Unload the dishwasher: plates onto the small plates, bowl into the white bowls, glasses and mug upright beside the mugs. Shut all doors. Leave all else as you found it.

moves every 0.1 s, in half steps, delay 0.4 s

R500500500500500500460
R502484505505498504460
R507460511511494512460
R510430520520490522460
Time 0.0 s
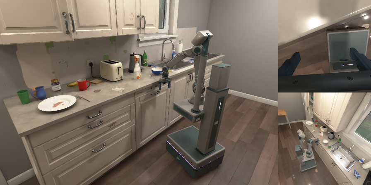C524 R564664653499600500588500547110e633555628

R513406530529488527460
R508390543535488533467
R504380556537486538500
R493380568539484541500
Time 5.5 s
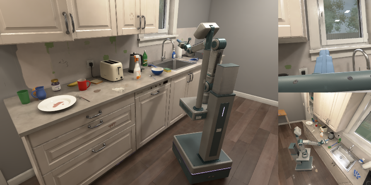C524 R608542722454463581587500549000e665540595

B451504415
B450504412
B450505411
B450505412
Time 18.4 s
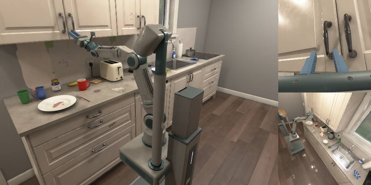C524 R380506552421444526531500595035e494547482

R459468515
R460470511
R477482507
hold
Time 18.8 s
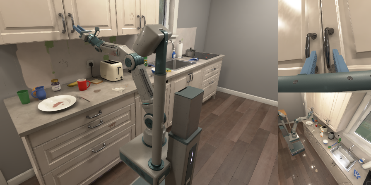C524 R381498563423441525531500595035e488552490

hold
hold
hold
R500500500500500500465
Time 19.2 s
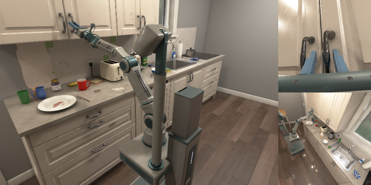C524 R374494565423441525531500595035e482556494

hold
hold
hold
hold
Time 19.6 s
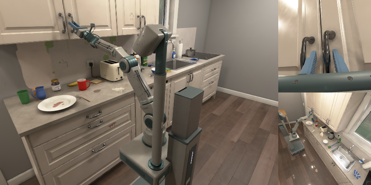C524 R375493564423441525531500595027e482556494

R496500492
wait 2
R514500479
R533500465502498501500
R546500454502498501500
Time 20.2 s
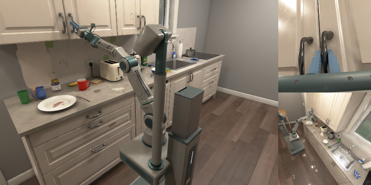C524 R375493566423441525531500595014e482556494

R549500458502498501500
R551498458502498501500
R563498452502498501500
R582498448501498503500
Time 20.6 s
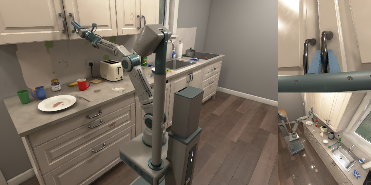C524 R381493561423441525530500595014e489551489

R592498447503496503500
R597498451
R600498456501498503500
R602498462501498503500
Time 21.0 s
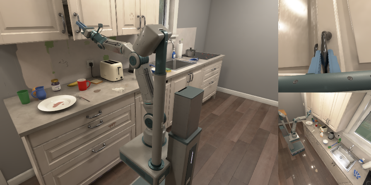C524 R395493552423440523529500596014e502544478

R605498467503498503500
R607498474503498503500
R607496478501498503500
R609496485501498503500
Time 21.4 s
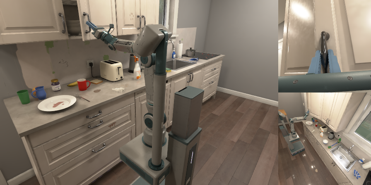C524 R416493544424439521527500596014e518540466

R609496491502498505500e549506464
R609496496502498505500
R611496503501496504500
R612496507
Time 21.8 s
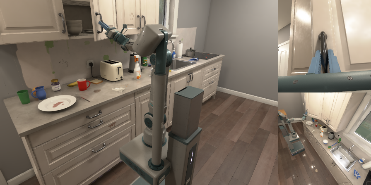C524 R435494541424438520525500597014e527540457

R610496513501498503500
R610496519501498504500
R610494525501498504500
R608494531501498504500
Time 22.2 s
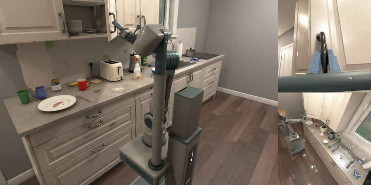C524 R457494542425436517523500597014e535541451

R608494537
R604494542501500504500
R602494548501500504500
R598492553501498504500
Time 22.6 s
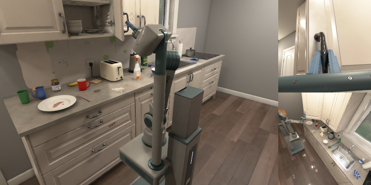C524 R482494548425435515520500598014e536541452

R596492559501498504500
R590492563
R586490564501500504500
R573490557
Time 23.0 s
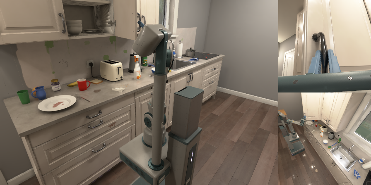C524 R502494559426434513518500598014e528540465

R558490546
R533492522501502503500
R514492503501502503512
hold
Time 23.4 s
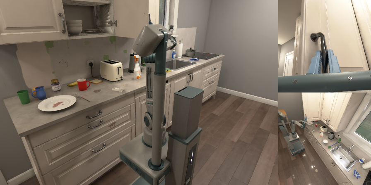C524 R517494571427433512516500599014e519543483

hold
R497502503499500502500
R496502505
hold
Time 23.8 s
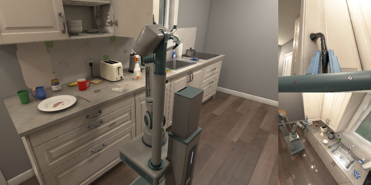C524 R523493575427432512517499599026e519547495

hold
hold
hold
R524522498500510500500
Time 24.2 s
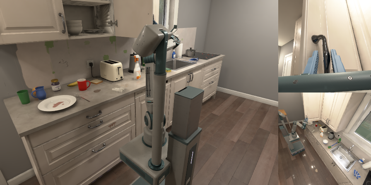C524 R523493576428432512517499599026e519546495

R548546496497520501500
R568566494490530505500
R570576499480536508500
R566578504470538513500
R561578508464538517540
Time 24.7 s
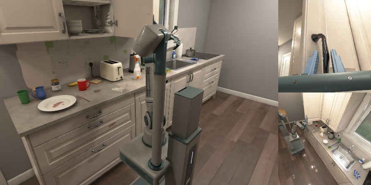C524 R525496576429432515521500598026e519546494

R552586516458534517540
R543600523453532513540
R532614535453534507540
R520620541456538499526
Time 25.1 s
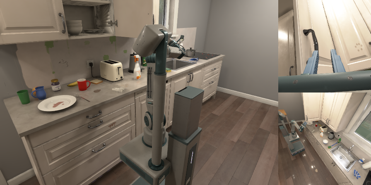C524 R541513576444432547547521586044e523541478

R510622546458540498500
R505622546460542499500
R503624546458544500500
R505626546457542502500
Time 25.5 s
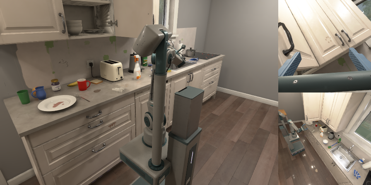C524 R548532582461446575561545565110e529540465

R506630549455540501500
R508632551453538501500
R508632551451536502500
R510632550450532504500
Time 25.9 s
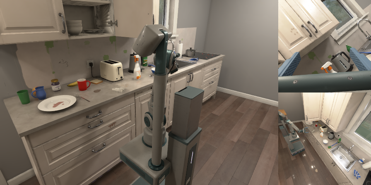C524 R549557591487471595576559529110e532540459

R511630553449528506500
R511624553448524509500
R510620550445520511500
R512618551445518513500
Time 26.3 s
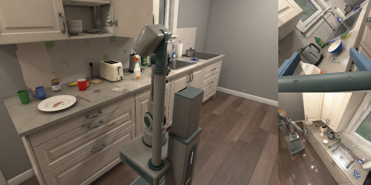C524 R551585602513504599577562488110e526540467

R513622555446514515500
R516624558447510518500
R517624561448502520500
R512622562452494523500
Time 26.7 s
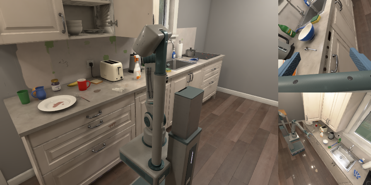C524 R552611613527541587569555453110e516543485

R507622560455484527500e580578610
R504618556460476530500e589590603
R500608549468472531500e590596588
R501594540477474530500
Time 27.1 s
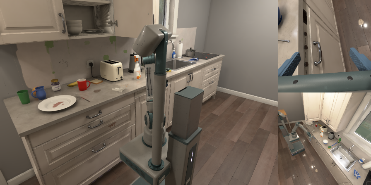C524 R555640627521576562560540430110e521557515

R498572529483478526500
R499554521489484519500
R499528510494490511500
R499510504
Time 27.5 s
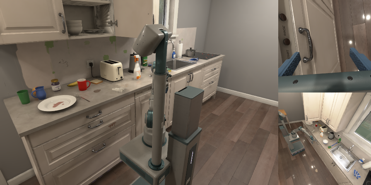C524 R556660636498590544563535431110e534571530

hold
hold
R492526518501502498500
R484550535
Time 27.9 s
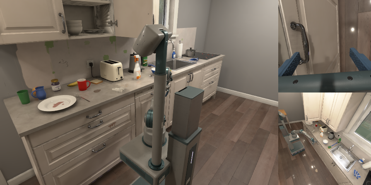C524 R556669640483592536566538435110e544586539

R482564540
R489556530
R493546519
R499538510
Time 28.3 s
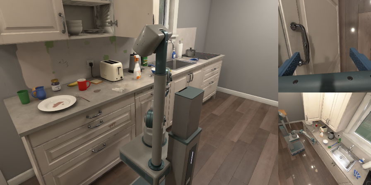C524 R554675644484592536566537434110e543591542

R508524494502500501500
R519512483504502501500
R530510468504502501500
R544512454504500501500
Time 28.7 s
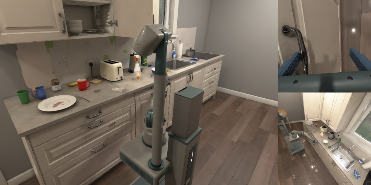C524 R553684648484592536566537434110e542599546

R568518433506500502500
R588526412508500503500
R594532408511502504500
R586536418511502504500
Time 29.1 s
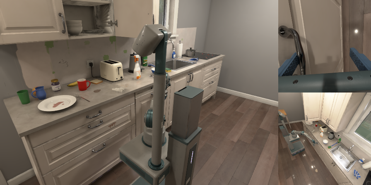C524 R554686647482590541564542435110e545597544

R580538418511502504500
R577542419511502504500
R574548420511504504500
R571550423511504504500
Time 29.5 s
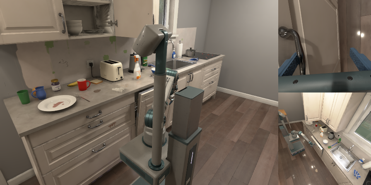C524 R572691630480585548561549438110e563590533

R565552428511502506500
R558548436509502505500
R549544445508502503500
R541534455506502502500
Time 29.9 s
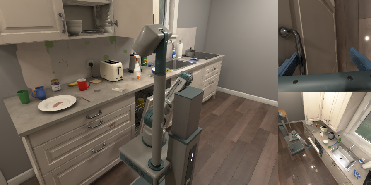C524 R587699615478579557558558442110e584593519

R535514455504500501500
R529490453502500501500
R528466450
R521456452
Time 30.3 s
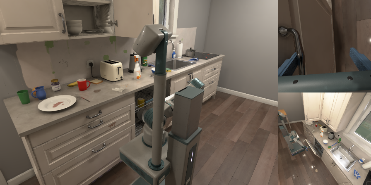C524 R597706605476575562555563445110e597600508

R513468469
R504486489
R500500500500500500500
hold
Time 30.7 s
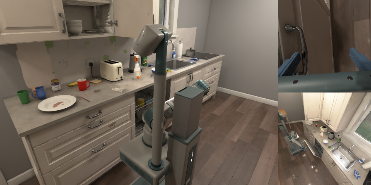C524 R603702595476574563554564446110e602597497

hold
R494470494498504499460
R486436485496506499460
R479402476492510497460
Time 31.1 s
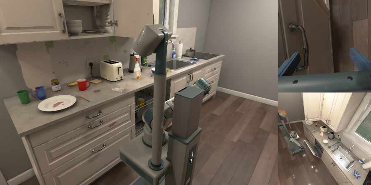C524 R604700593476574563554564446110e602596495

R471388473488512498460
R460380475480512495460
R448384480475510491470
R429394490476512490500
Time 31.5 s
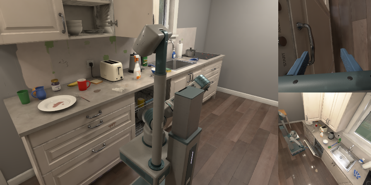C524 R602692591479575563553563443057e599589494

R410408496478512490500
R392430505483510494500
R380454511486506497500
R376492510480504502500
